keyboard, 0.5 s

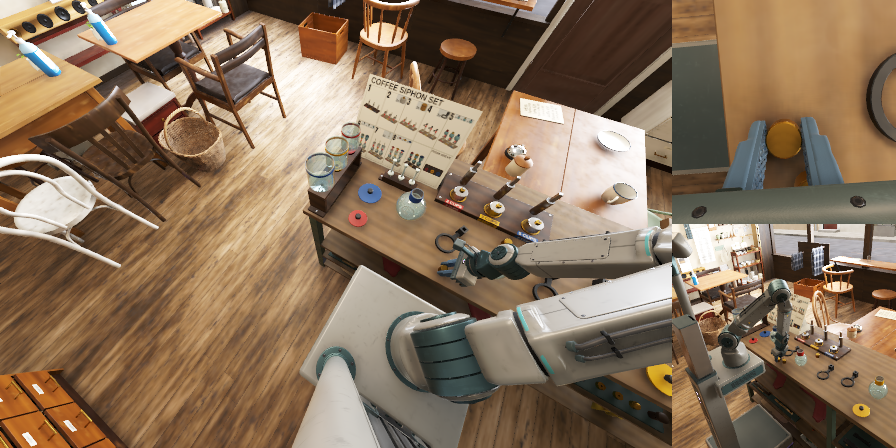R 363 743 206, -29 94 18, 52 0 86, 25. Base. Camera 1521, 0 89 45, 100 0 0

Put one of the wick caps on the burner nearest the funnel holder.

> d23 r48 w59 e7 x10
